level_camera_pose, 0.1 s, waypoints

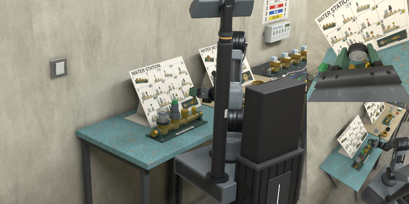R 209 718 2090, -73 14 66, 67 27 69, 48. Camera 885, 0 35 94, 100 0 0
R552680772427514566567527569048

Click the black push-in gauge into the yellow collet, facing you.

R553682773427514567567528568038
